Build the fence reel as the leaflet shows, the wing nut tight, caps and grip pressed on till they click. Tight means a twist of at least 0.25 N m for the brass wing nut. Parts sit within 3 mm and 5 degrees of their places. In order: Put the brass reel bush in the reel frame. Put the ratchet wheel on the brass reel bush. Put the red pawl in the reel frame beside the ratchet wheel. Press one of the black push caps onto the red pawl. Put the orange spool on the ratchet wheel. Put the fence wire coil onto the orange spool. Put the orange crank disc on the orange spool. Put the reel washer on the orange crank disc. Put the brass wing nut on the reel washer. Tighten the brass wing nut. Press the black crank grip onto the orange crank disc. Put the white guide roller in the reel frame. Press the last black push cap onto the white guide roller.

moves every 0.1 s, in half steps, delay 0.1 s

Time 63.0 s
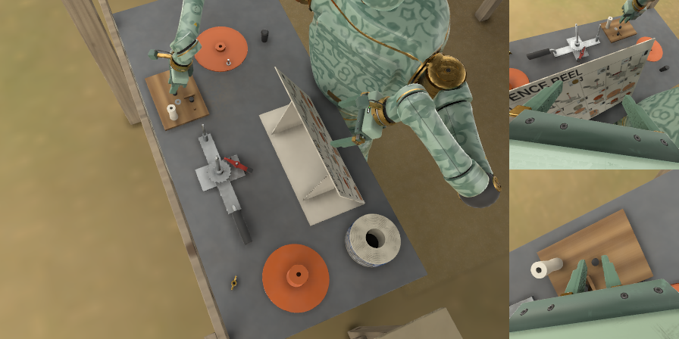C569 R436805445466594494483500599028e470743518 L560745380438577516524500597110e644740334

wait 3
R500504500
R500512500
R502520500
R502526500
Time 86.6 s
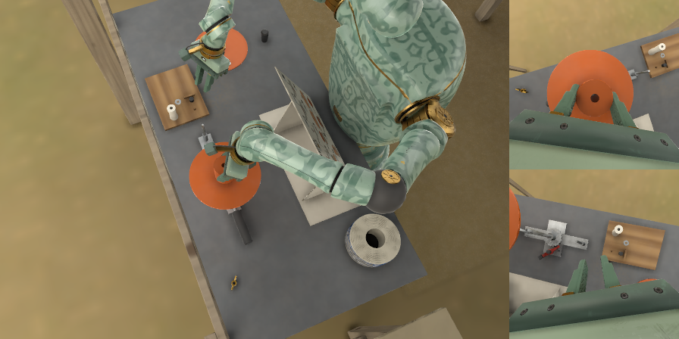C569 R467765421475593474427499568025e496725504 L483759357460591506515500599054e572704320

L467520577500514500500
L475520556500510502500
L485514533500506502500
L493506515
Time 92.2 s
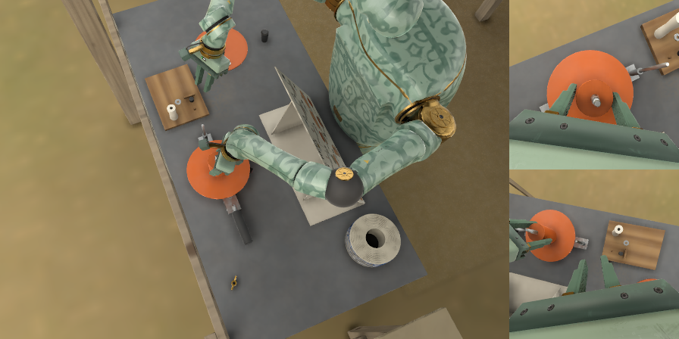C569 R467765421475593474427500568025e496725504 L477795373460591510524500597063e556723329

L502500502
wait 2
L502498500
L504490500
L506480497
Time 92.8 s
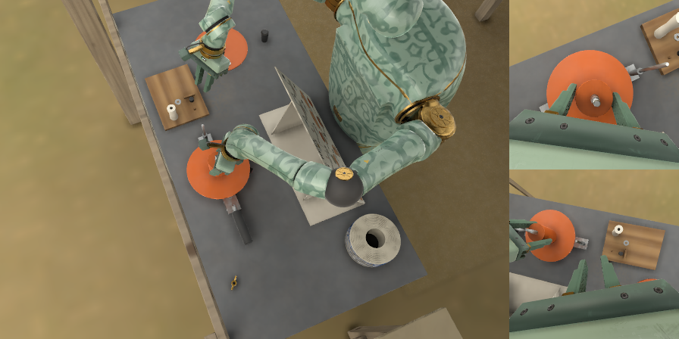C569 R467765421475593474427500568025e496725504 L477795373461591510524500597063e556723329

L508460497
L512440497
L523424490
L532416481
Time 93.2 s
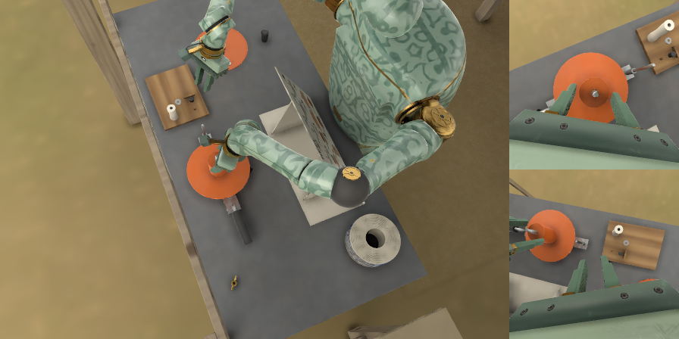C569 R467765421475593474427500568025e496725504 L479785372460591510524500597063e558718327

L535416463
L531422445500502498500
L522434432
L513448426
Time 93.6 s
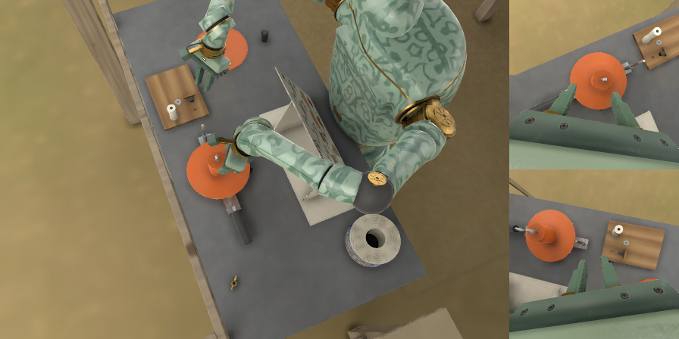C569 R467765421475593474427500568025e496725504 L485769363461591510525500597063e567709321

L507466439
L504478459
L502490480500500500500
hold
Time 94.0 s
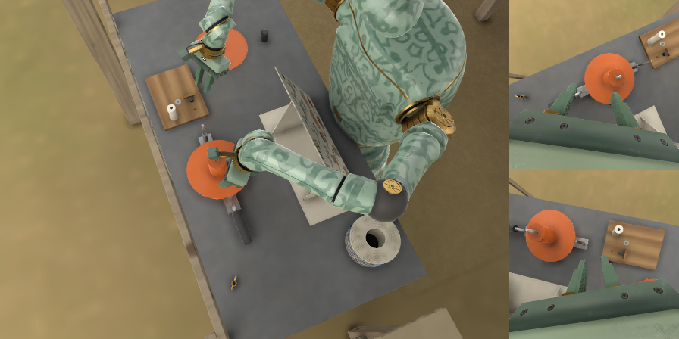C569 R467765421475593474427500568025e496725504 L486762352461591510525500597063e574708316

hold
hold
B500500504
B500500515
B499500531
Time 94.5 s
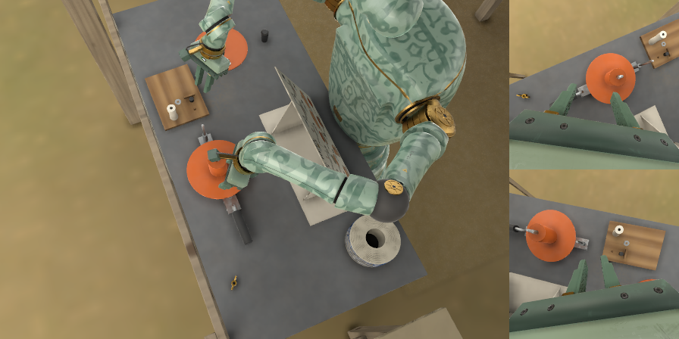C569 R467765420476593474426500568025e496725503 L487762351461592510524500597063e575708316

B499500547
B499499560
B499499567
B498499571
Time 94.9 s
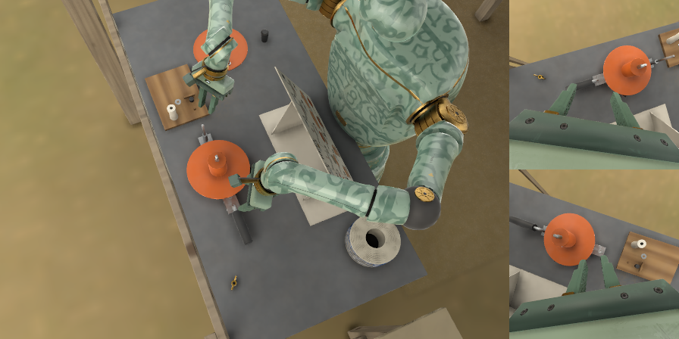C569 R471765399480593471417500556025e489725489 L501762333460591504510500600063e590708313

B498500569
B498500564
B499500554
B499499541
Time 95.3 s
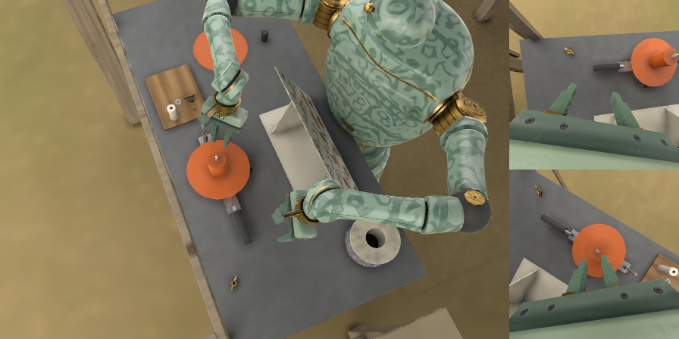C569 R482765372486594468408499539025e482725463 L525762314460591496490500600063e616708311

B500499524
hold
hold
hold
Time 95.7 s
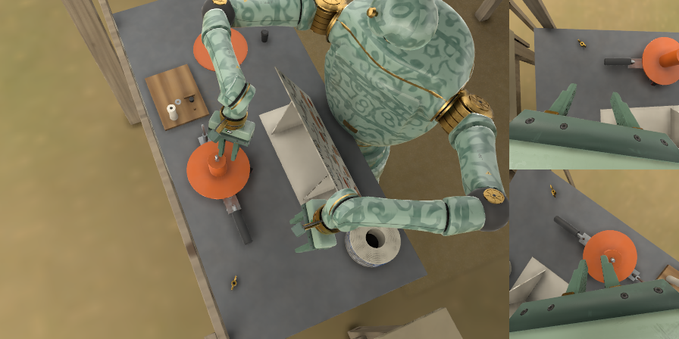C569 R486765365488594467406499534025e480725453 L532762310460591494484500599063e627708312

hold
hold
L514504497
L529510491500502498500
L553520483500504496500
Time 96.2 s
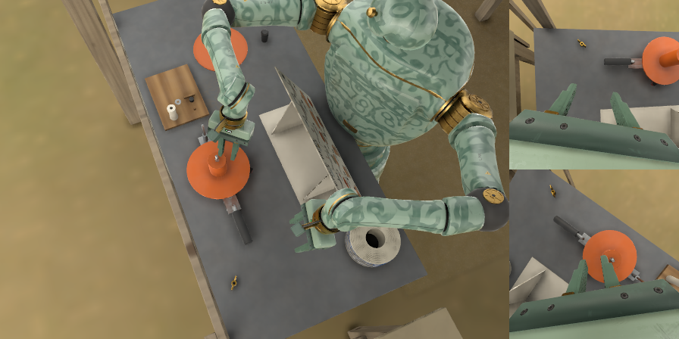C569 R486765365488593467406500534025e480725453 L533763309460592494485500599063e629708312

L572528479502506496500
L587538482502508496500
L593544488501508494500
L594546496501508494500
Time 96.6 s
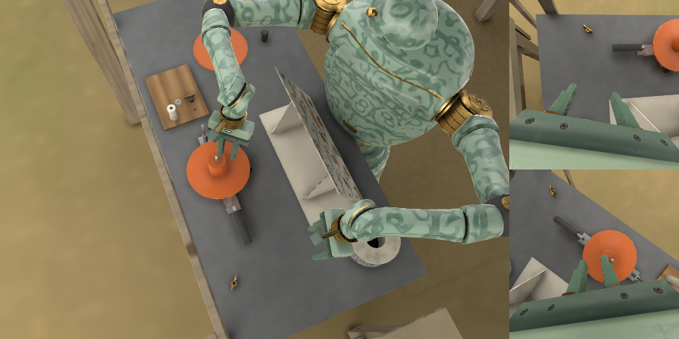C569 R486765365488593467406500534025e480725453 L546768305462592496489500599063e640711309

L594548500501508494500
L595548501501508494500
L595550501501508492500
L593550504501508492500
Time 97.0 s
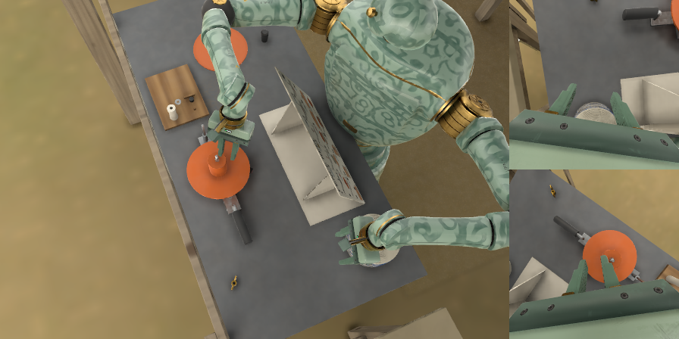C569 R486765365488593467406500534025e480725453 L569780304466594498495500600063e661719309

L593550504501508494500
L588548500499508494500
L580544499499508494500
L560532499499506494500
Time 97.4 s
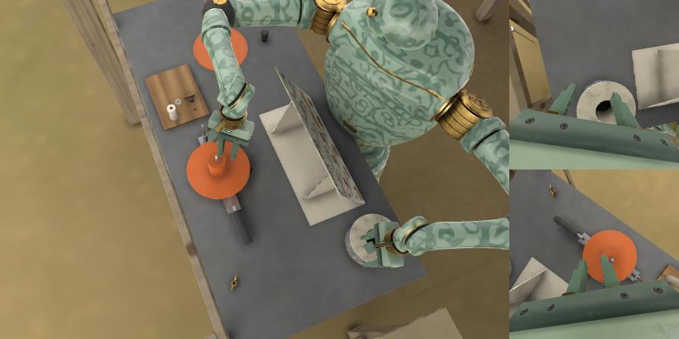C569 R486765365488593467406500534025e480725453 L585789304470595500500500600063e673726312

L538520499
L518510498500502498500
hold
hold
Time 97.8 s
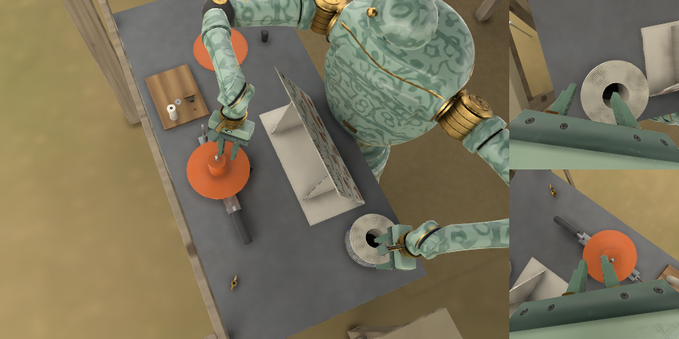C569 R486765365488593467406500534025e480725453 L594794304472596501504500600063e681730315

hold
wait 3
L500506500
L500514500e498508500
L502524500e498516498
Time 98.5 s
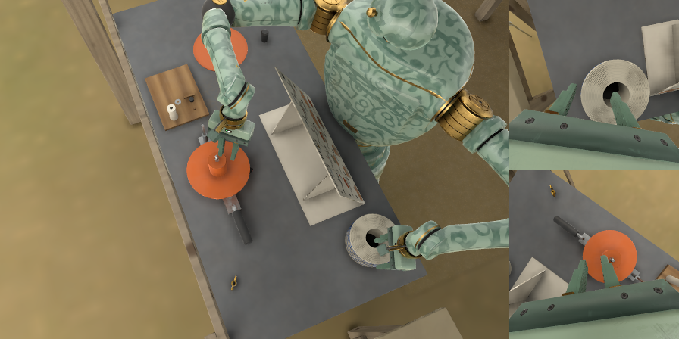C569 R486765365488593467406499534025e480725453 L594795304472596501504500600063e680730315

L502530500e496514498
L500526500e496508498
L500516502500500500500e496504498
hold
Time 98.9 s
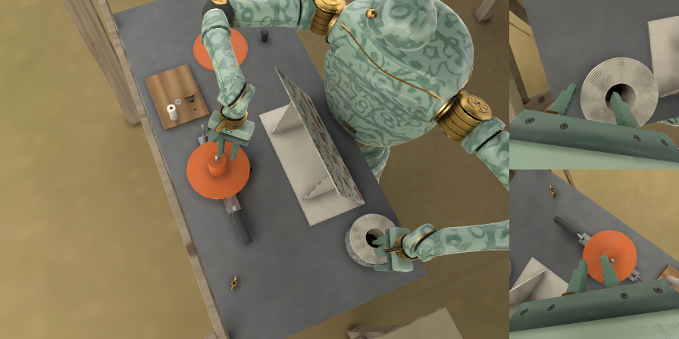C569 R486765365488593467406499534025e480725453 L594800303472596501504500600063e680732314

hold
hold
L500498500500500500460
L500498500500500500460
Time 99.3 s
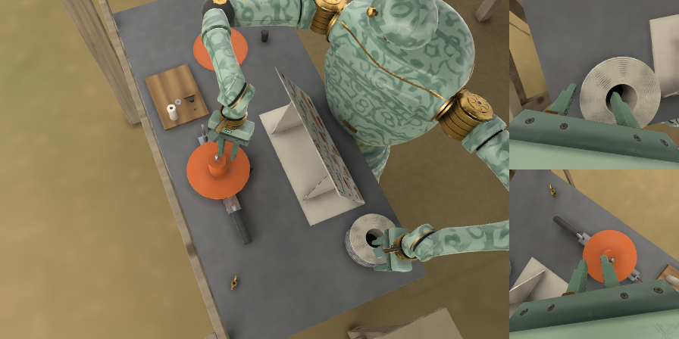C569 R486765365488594467406500534025e480725453 L594802303472596501504500600063e680733314

L500500500500500500460
L500500500500500500490
L500500500500500500490
L500500500500500500490
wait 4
L500490500
L500476500
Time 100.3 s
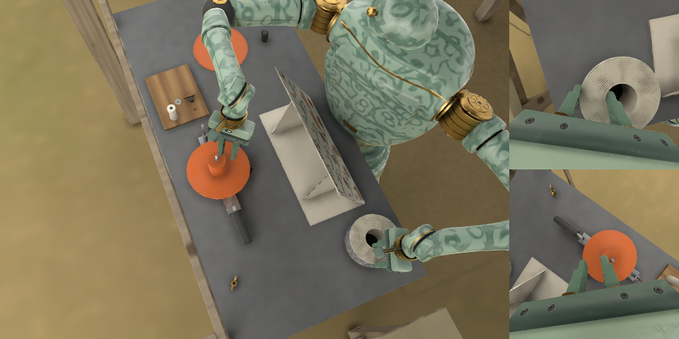C569 R486765365488593467406499534025e480725453 L594802303473596501504500600046e679732314

L496456500500498500500
L490440499502496502500
L475430486502492502500
L455430474502484500500
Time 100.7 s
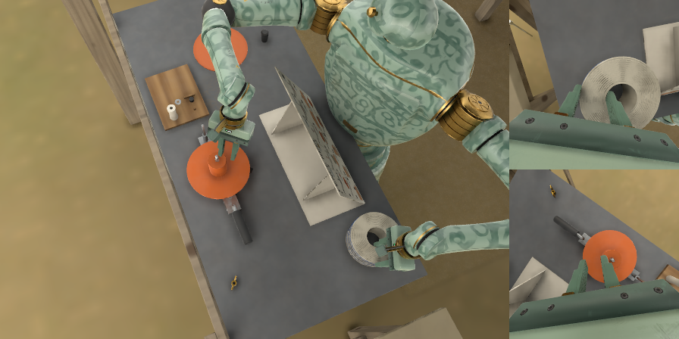C569 R486765365488593467406499534025e480725453 L592791302472596500501500600046e678730314

L436432464500476500500
L424434459500472500500
L418432455500470502500e416452481
L418432457500468502500
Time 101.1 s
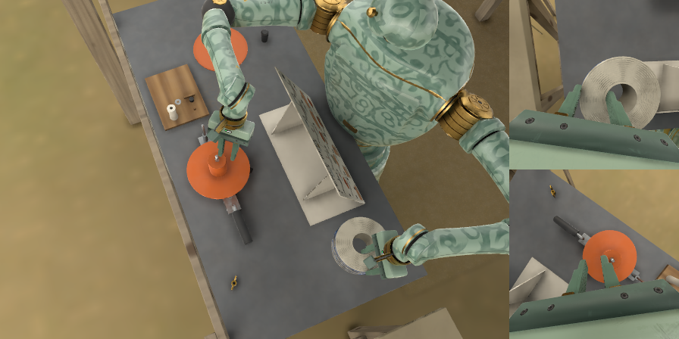C569 R486765365487593467406499534025e480725453 L577777293473596495481500598046e663721309

L420436461498468500500
L427440466500470500500
L444452475500476502500
L464468483500484502500
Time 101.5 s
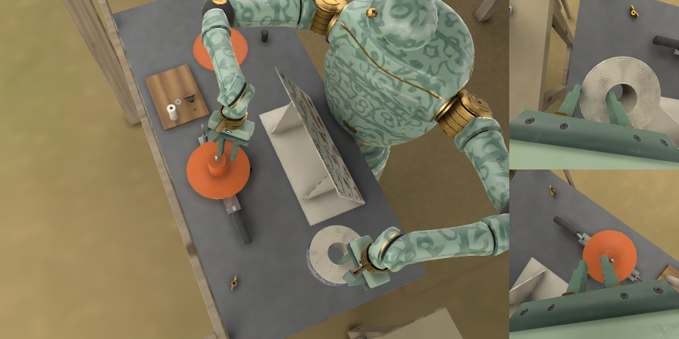C569 R486765365488593467406499534025e480725453 L562766286475596489461500592046e646714308

L485484491
L498492498
hold
hold
hold
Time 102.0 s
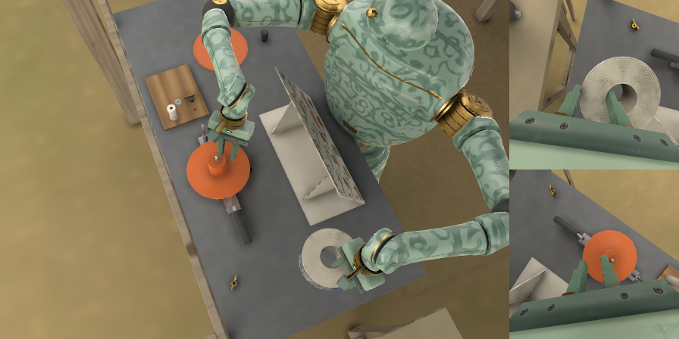C569 R486765365488593467406500534025e480725453 L559764285475596488458501591046e644713309

L500494502502500502500 B500500499
B500500491
B501500477
L500496504 B501500460
B501500446
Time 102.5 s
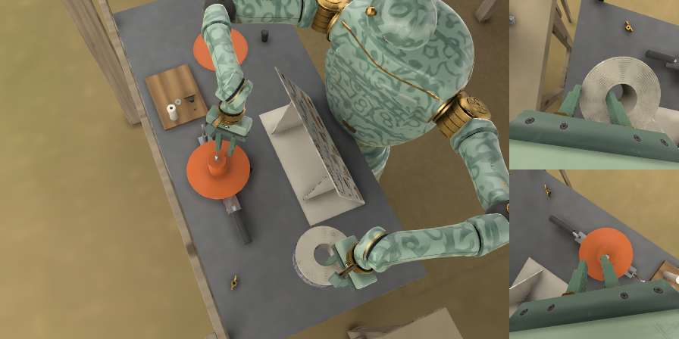C569 R482765373485594468408499539025e481725461 L550764288474596490464500593046e635713307

B501500436
B502500430
B502500429
B501499432
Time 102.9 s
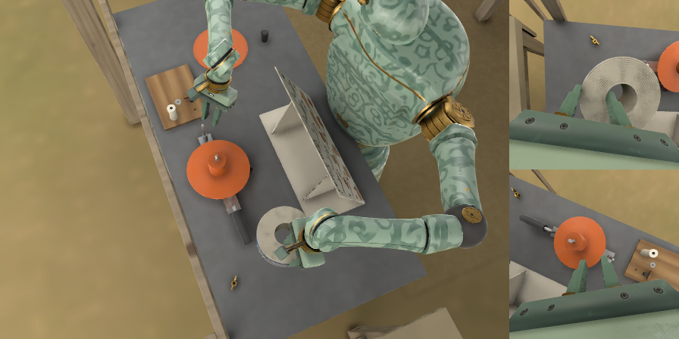C569 R471765400479593471418500557025e487725486 L521764303473596495483500599046e608713304

B501499441
B501500454
B501500469
B500500486
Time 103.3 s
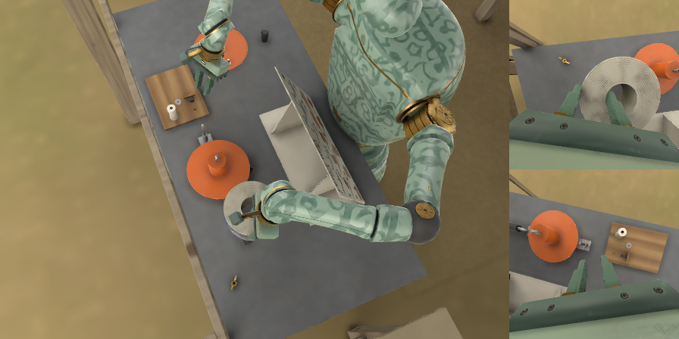C569 R466765419476593474426500567025e494725501 L503764317473596499496500600046e592713306

hold
hold
hold
hold
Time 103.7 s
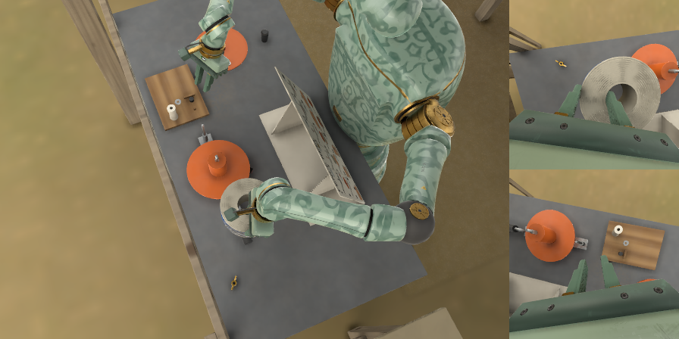C569 R466765421475593474427499568025e495725504 L502764318473596499498500600046e589713306

hold
hold
hold
L497490516
L493484535502498500500
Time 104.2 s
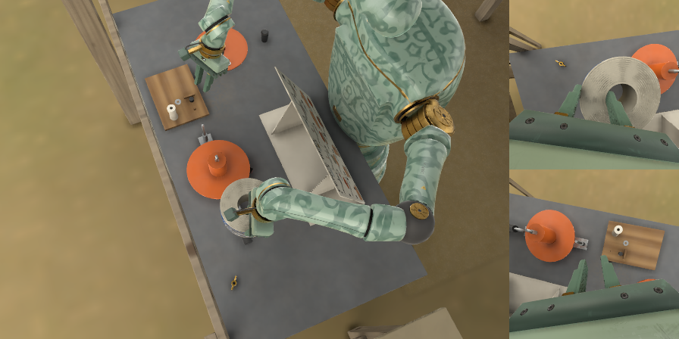C569 R466765421475593474427499568025e495725504 L502764318473596499498500600046e589713306

L481474560502494500500
L469466579502492502500
L456462590502492502500
L448464593502492500500
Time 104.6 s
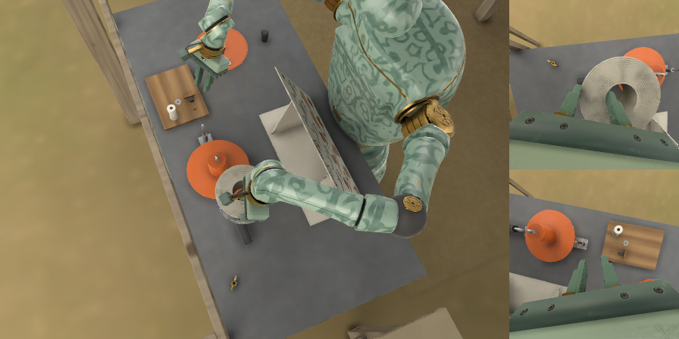C569 R466765421475593474427499568025e495725504 L498761329473596498494500600046e583710310

L444476593500492500500
L444490593500492502500
L452510587502492502500
L460530572502492502500
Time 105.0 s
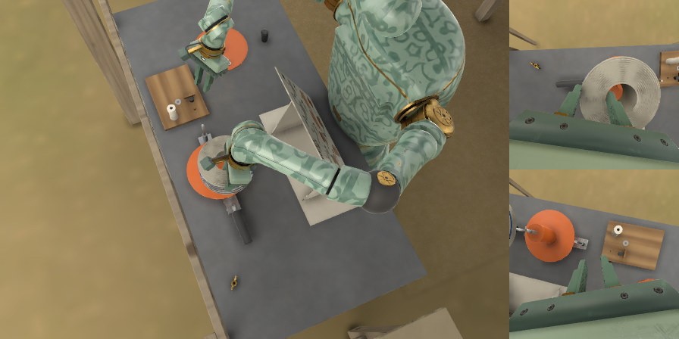C569 R466765421475593474427499568025e495725504 L486756349473596496487500599046e568706322

L474546549502494502500
L488550527
L499540510
L502526502
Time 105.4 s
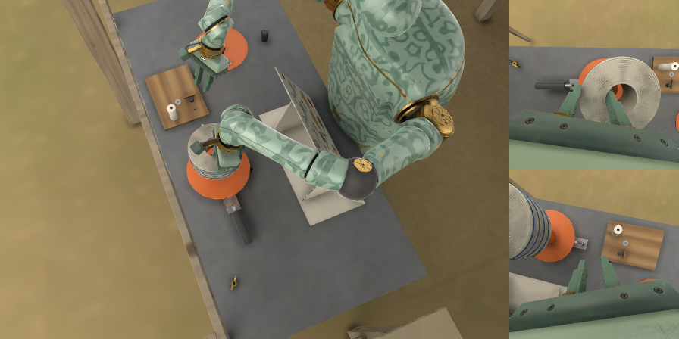C569 R466765421475593474427500568025e495725504 L480767360473596495483500598046e559711329

L502510500
hold
hold
hold
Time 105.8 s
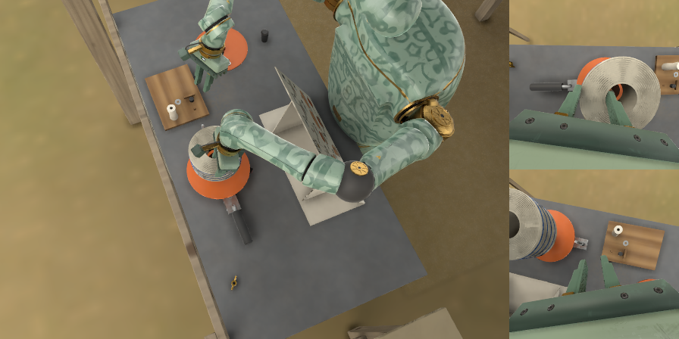C569 R466765421475593474427500568025e495725504 L480769360473596496483500599046e559713329

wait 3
L502496502
L504500502
L504504502
L502504502500500500500
L502504502
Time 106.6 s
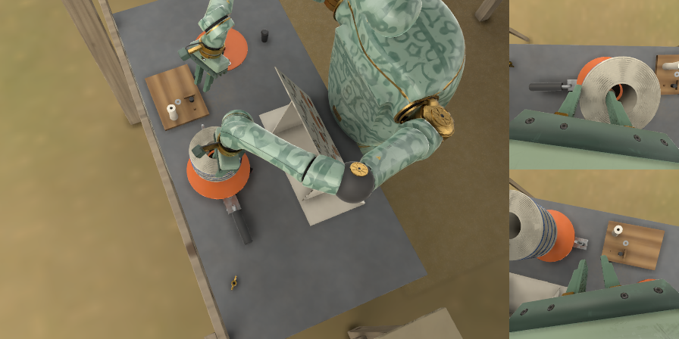C569 R466765421475593474427500568025e495725504 L480771360473596495483500599046e559713328

L504506504
L504506504
L502506502
L502506500
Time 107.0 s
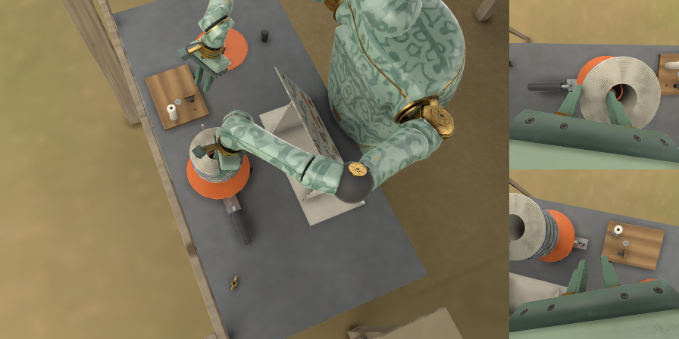C569 R466765421475593474427500568025e495725504 L480773360473596495483500599046e559714328

L502506502
L502508502
L502512502
L500496500502500500500
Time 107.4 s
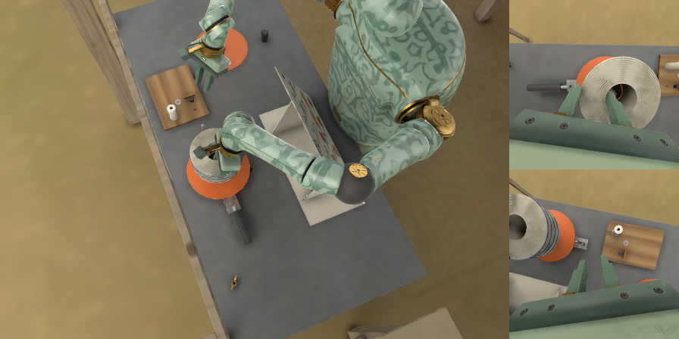C569 R466765421475593474427499568025e495725504 L480773360472596495483500599046e559714328

L500496502
L500496502
hold
hold
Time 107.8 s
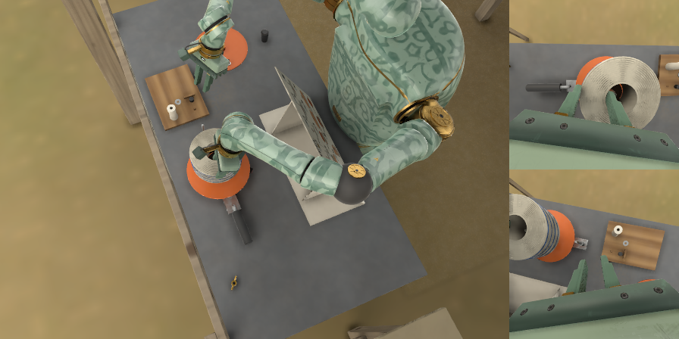C569 R466765421476594474427500568025e495725504 L480774360472596495483500598046e559715328

hold
L502496502502500500500
L502498502
L502502502
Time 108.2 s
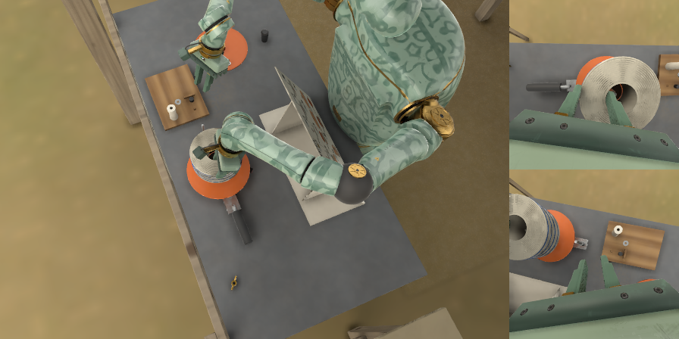C569 R466765421475593474427500568025e495725504 L480774361473596495483500598046e559714328

L502502502
L502504502
L502502502
L502504502
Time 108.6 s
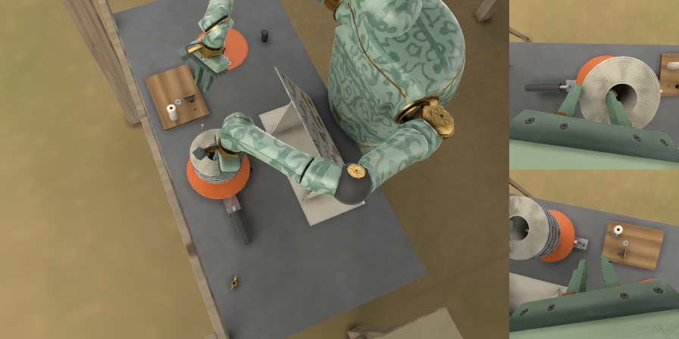C569 R466765421475593474427500568025e495725504 L480775361473596495483500599046e558715328

L502504502
L502504500
L502502500
L502502502
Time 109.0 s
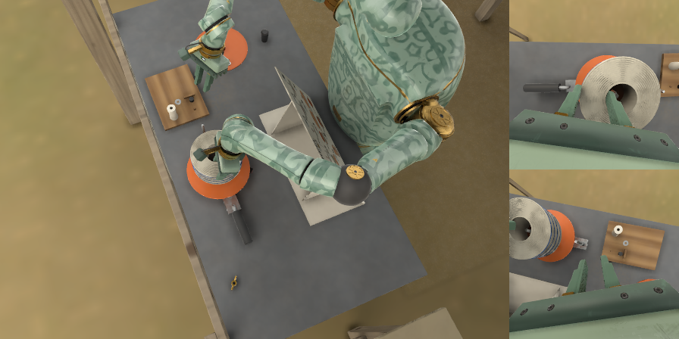C569 R466765421475593474427500568025e495725504 L480777360473596495483500599046e558716328

L502502502
L502504502
L502504502
L502502502
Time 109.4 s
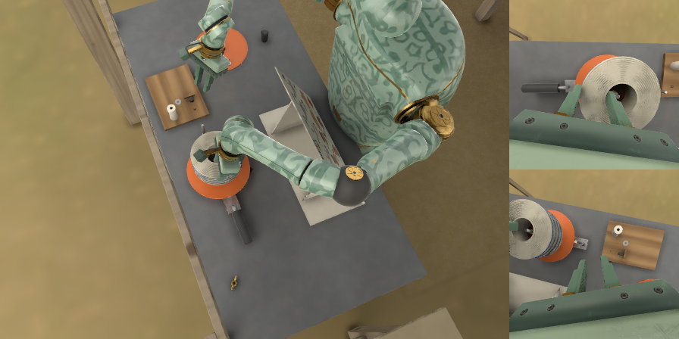C569 R466765421475593474427500568025e495725504 L480779361473596495483500598046e558717328

L502502502
L502502502
L502504500
L502504500
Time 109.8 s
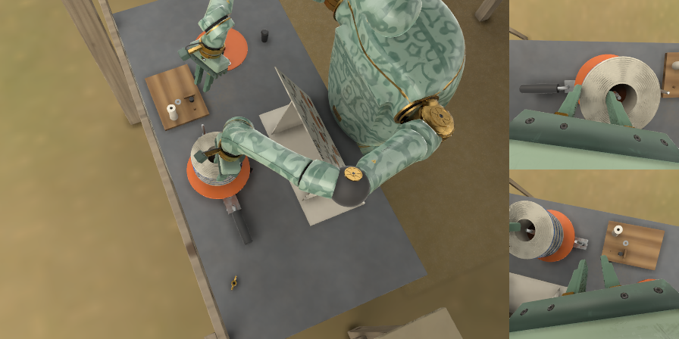C569 R466765421475593474427500568025e495725504 L480780361473596495483500599046e558718328

L502504502
L502502502
L502502502
L502502502
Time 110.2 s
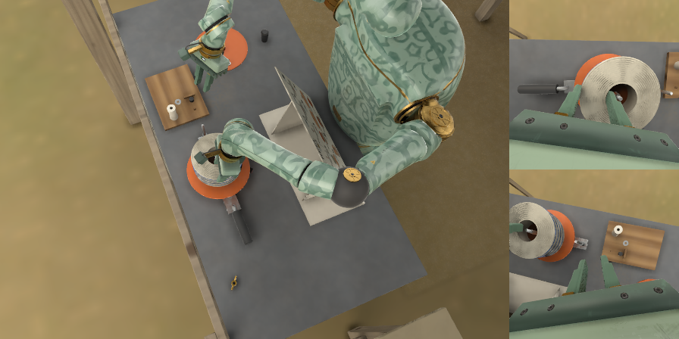C569 R466765421475593474427500568025e495725504 L480782360473596495483500598046e558719327

L502504502
L502502502
L502502502
L502502502
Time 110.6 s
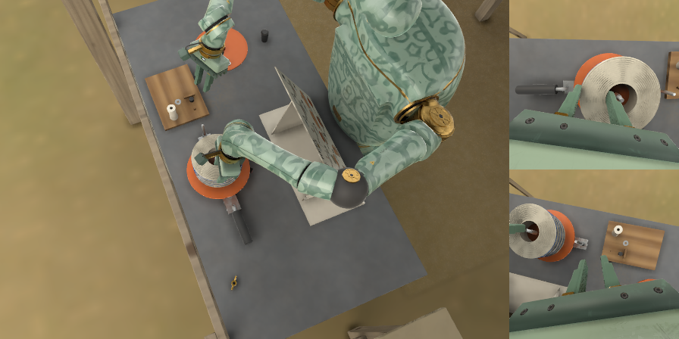C569 R466765421475593474427500568025e495725504 L480784360473596495483500598046e558720327

L504504502
L504504502
L502504502
L502502502
